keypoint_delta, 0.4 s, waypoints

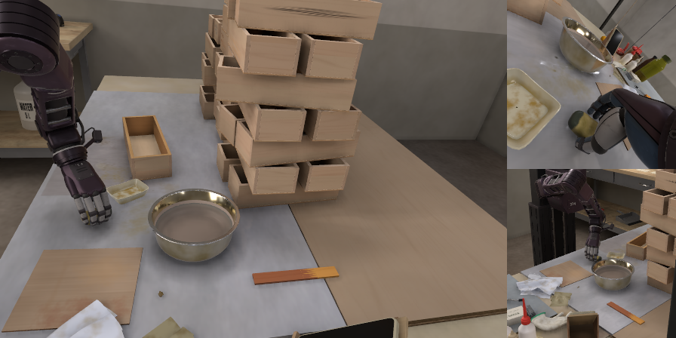R -292 492 608, 2 100 -1, 74 -2 -67, 42, tips 13 12 105, 18 66 105, 3 67 105, -10 66 102, -24 68 91. Camera 512, 5 50 87, 99 -10 0

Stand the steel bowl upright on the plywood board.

R504465497501500500495502506t500500500i500500500m500500500r500500500l500499500
